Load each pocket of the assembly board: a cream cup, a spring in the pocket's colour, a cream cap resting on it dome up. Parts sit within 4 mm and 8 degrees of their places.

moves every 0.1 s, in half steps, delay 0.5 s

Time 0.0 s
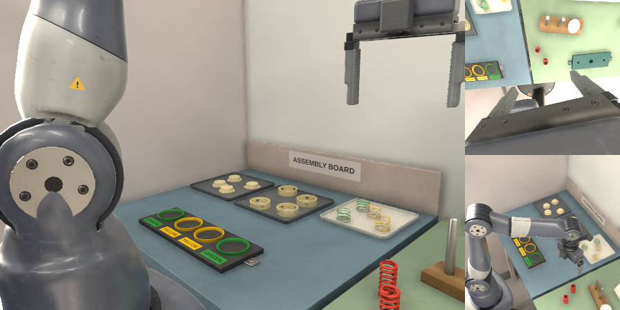C513 R555513369500600499579500439110e477432344

hold
B501505498
B503518492
B505533485
R494498505 B507545479
B508550477
B508547478
B507537483
B504521490
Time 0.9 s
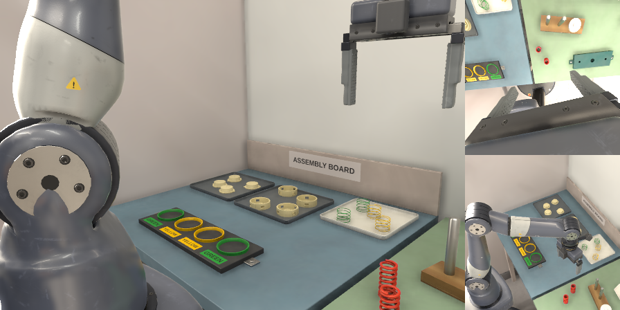C513 R551513371500600500578500437110e472432349

B503510495
B507512494
B515524488
B523537481
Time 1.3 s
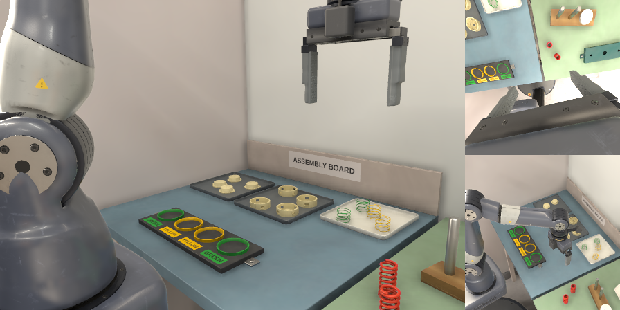C513 R540512381500600499573499432110e461432362

B527544478
B528546478
B525541480
B520532484
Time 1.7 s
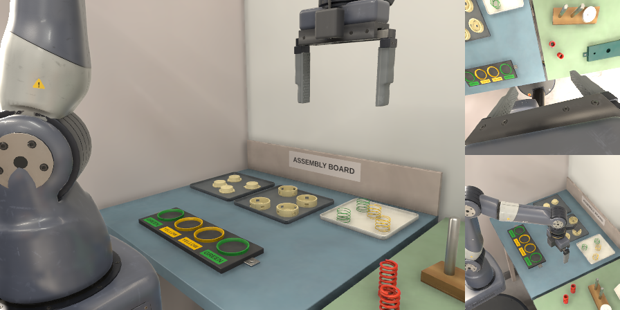C513 R539513384500600500572500430110e458432368

B512519490
hold
hold
hold
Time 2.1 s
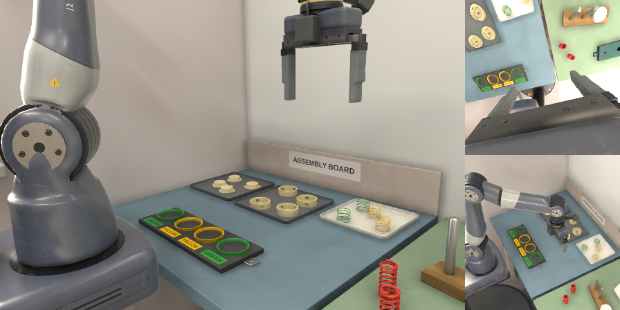C513 R535513400500600499567500426110e454432388

hold
hold
hold
hold
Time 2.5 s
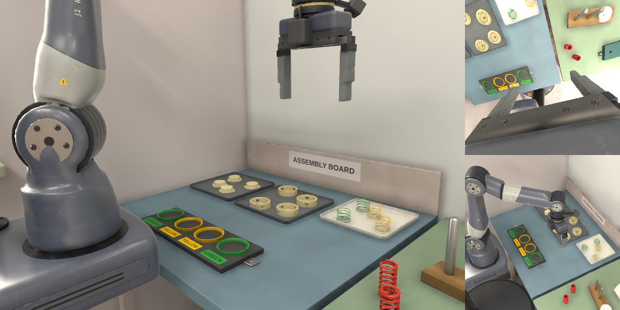C513 R534513403500600499566500425110e453432393

R496508512500500500460
R492520529500500500460
R487536551500500500460
R483548566500500500465
R480556579
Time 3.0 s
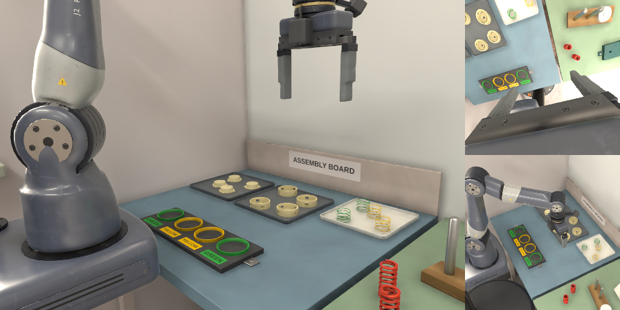C513 R534513403500600499566500425110e453432393

R479558580
R477560582
R479562583
R479560583
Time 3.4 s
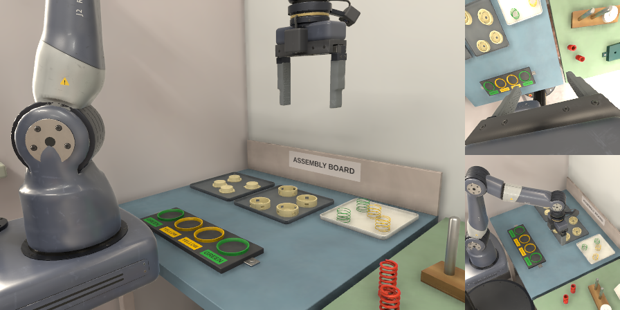C513 R532518411500600499566499425087e454432396

R477558582
R479560583
R480560582503500500500
R479560583
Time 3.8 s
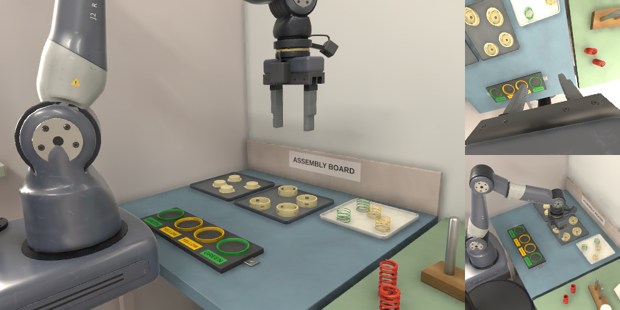C513 R528531429500600499566499425066e459434402

R479558583
R479558580
R477560582
R479564580
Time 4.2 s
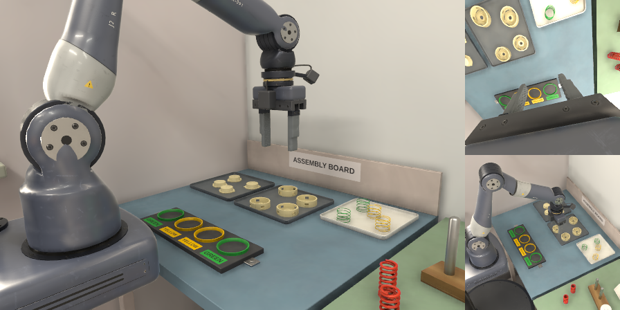C513 R523545447500600499566499425066e465438412

R483568576
R484572564
R487568548
R491550527
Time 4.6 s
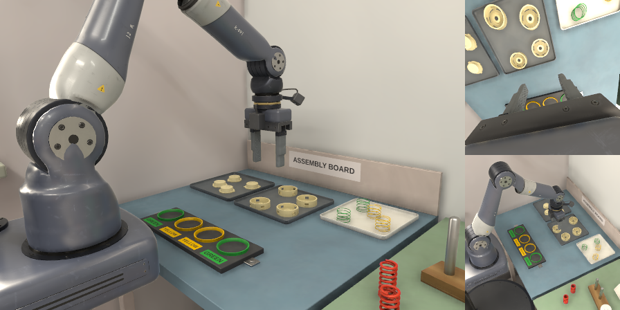C513 R519558465500600499566499425066e471445425

R497530510
R499514502
R498506499
hold
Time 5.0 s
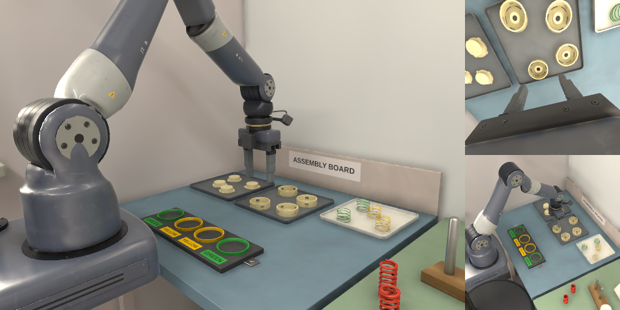C513 R515573481500600499566499425066e475455438

hold
hold
hold
hold
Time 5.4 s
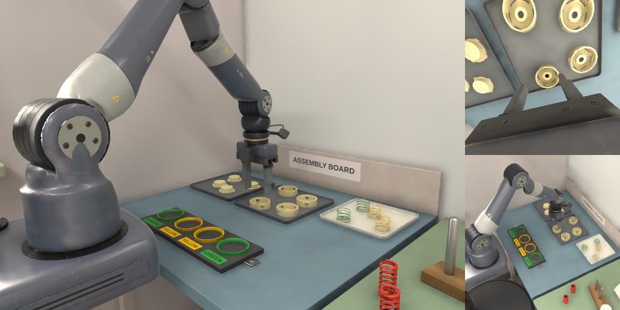C513 R514580484500600500566500425066e477458441

R501496496
hold
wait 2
R504504488
R508510481
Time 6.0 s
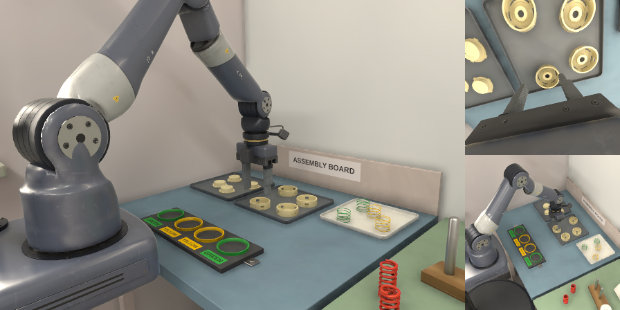C513 R515580483500600500566500425066e477458440

R507516485
R502520494
R501522498
R501520498
R500516497
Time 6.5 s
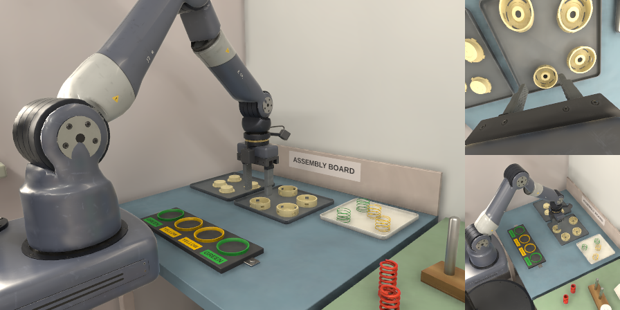C513 R516581481500600500566500425066e478458440

R498510499
hold
hold
R500498497500500500486
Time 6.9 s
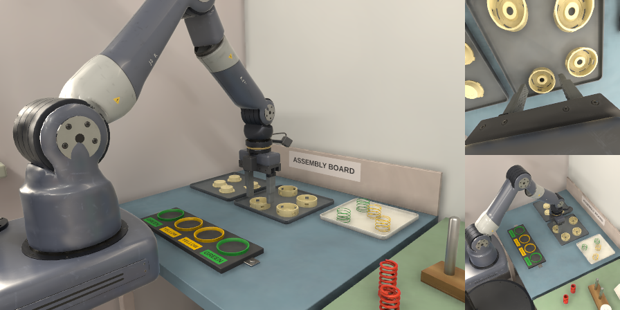C513 R516585481500600500566500425066e480461441

hold
hold
hold
hold
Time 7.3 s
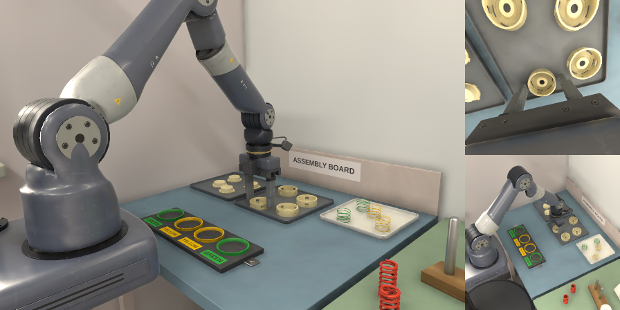C513 R516587481500600500566500425066e480462442

hold
R497478497
R488458496
R456454488
R424462477
R403474471
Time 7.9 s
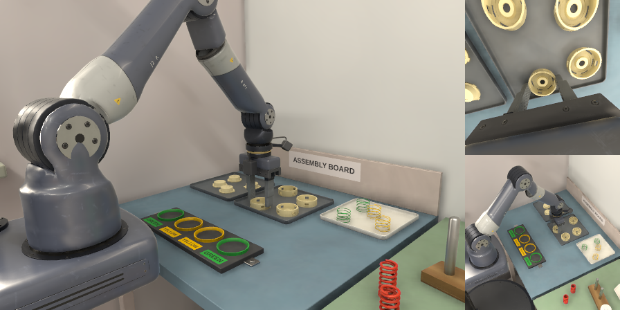C513 R516587481500600500566500425054e480462442

R397486468
R394494469
R396494470
R394496469
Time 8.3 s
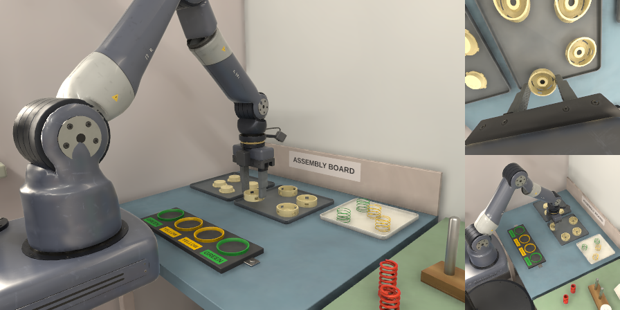C513 R507579478500600500566500425054e473453438

R397496468
R399500470
R409506473
R437510480
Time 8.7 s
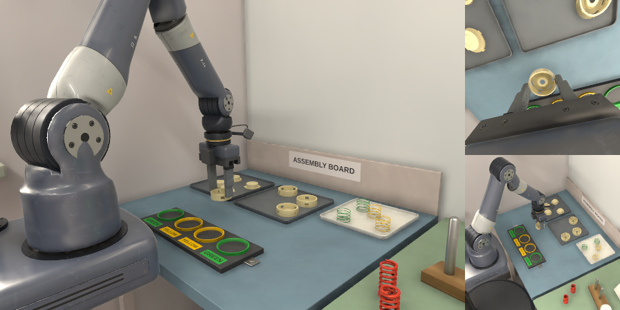C513 R484576472501600500566500425054e460445434

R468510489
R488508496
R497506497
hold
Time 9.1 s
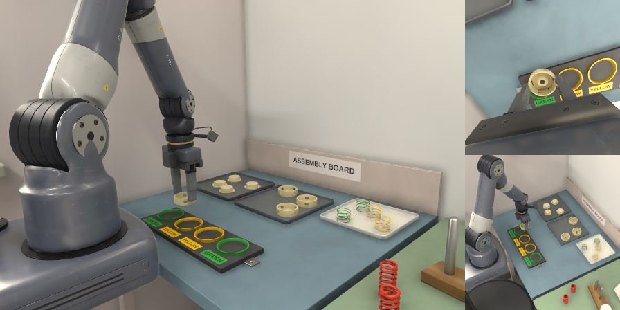C513 R463577466501600500566499425054e449441432

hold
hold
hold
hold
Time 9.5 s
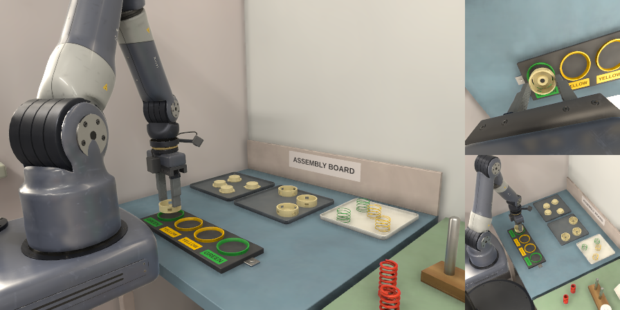C513 R458579465500600500566500425052e448442434

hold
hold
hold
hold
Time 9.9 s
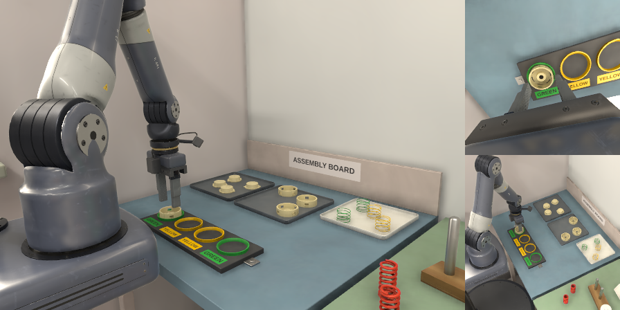C513 R458579465500600500566500425052e448442434

hold
R517492498500500500514
R537484499
R566486502
R590494503
R604500504
R607500504
R606500503
R608502503
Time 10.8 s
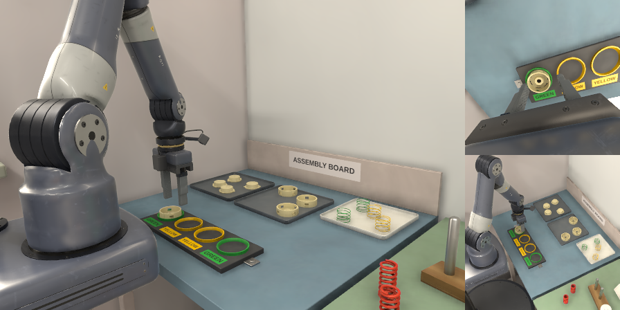C513 R466577465500600500566500425066e451441432

R607502504
R606502506
R607502504
R606504503
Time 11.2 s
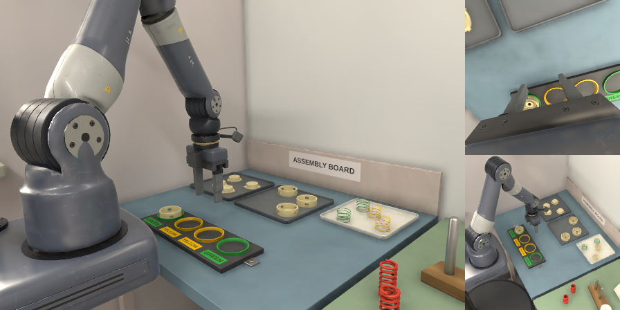C513 R489577466500600500566500425066e463445431

R598506502501500498500
R587510503
R560512502
R531512500
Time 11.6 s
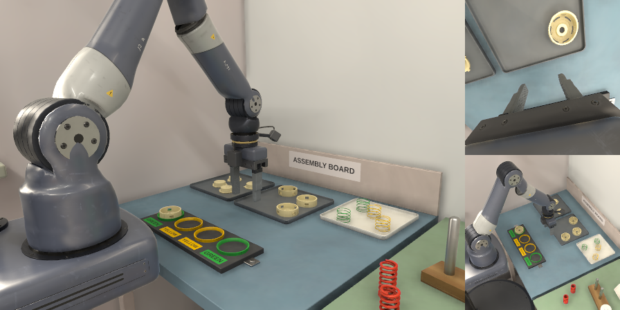C513 R512578467499600500566500425066e476451432

R513508500
R504504498
hold
R498500499
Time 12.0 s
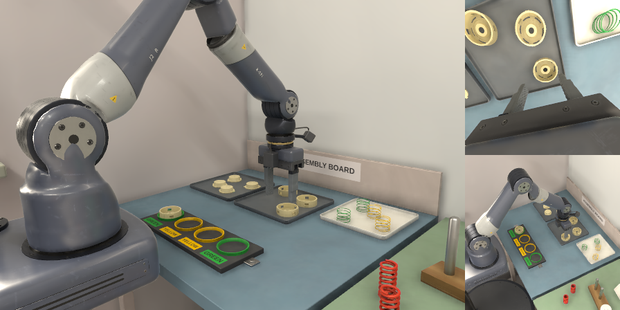C513 R531580468499600500566500425066e485459432

hold
hold
hold
hold
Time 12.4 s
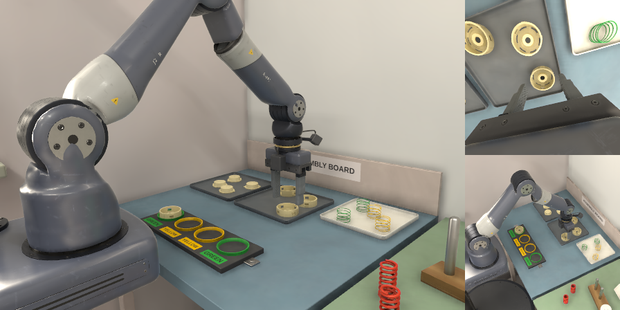C513 R533581468500600500566500425066e487460433

R498498499
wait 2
R498508499
R498518499
R500522497
R500520497
R500516497
R500510500
hold
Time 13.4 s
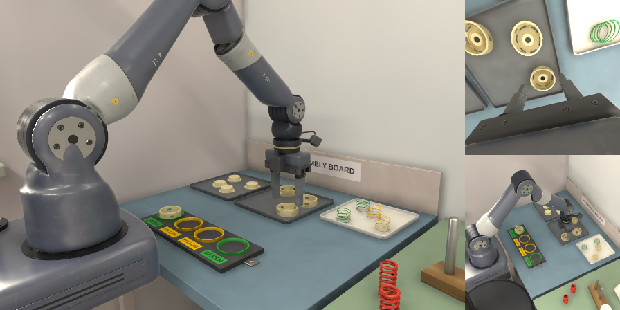C513 R532583468500600500566500425066e488461433

R498500499
R498498499500500500486
hold
hold
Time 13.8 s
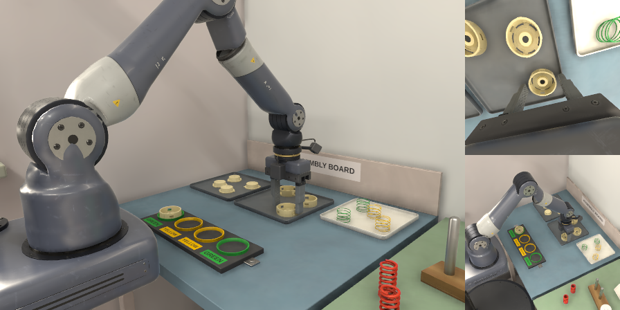C513 R532587468500600500566500425066e489463434

hold
hold
hold
R495476496
R487456494
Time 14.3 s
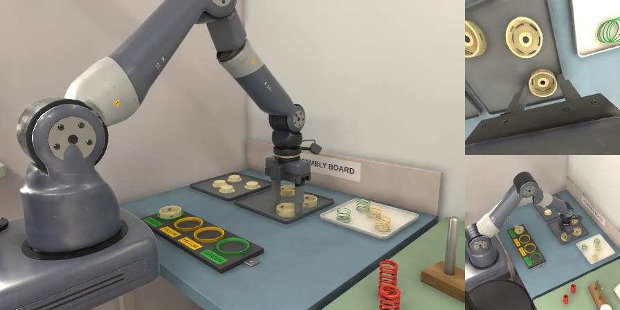C513 R532587468500600500566500425054e489464435

R453454485
R418466475
R397478468
R393490467
R393496467
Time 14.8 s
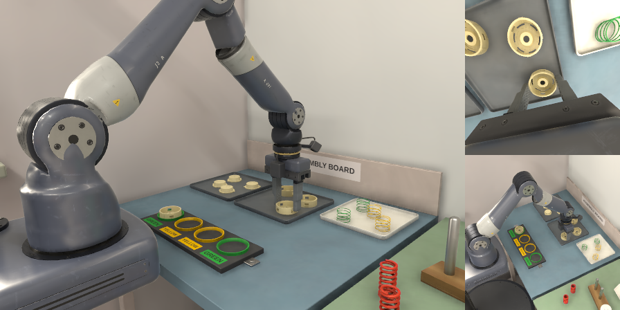C513 R531583468500600500566500425054e487460433

R390496468
R390496468
R393498467
R395502467
